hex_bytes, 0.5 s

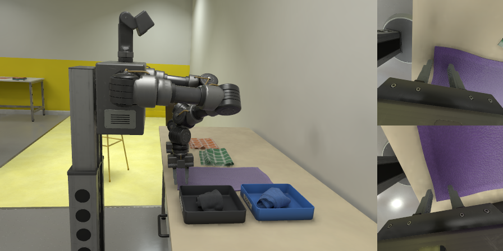R -9 538 1265, 7 100 1, 99 -7 10, 38. L -30 537 1464, 7 100 0, 99 -7 10, 38. Base. Camera 1385, 1 22 98, 100 -5 0

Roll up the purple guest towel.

7FF800808800800800A7180080080C800800800A6F800800800
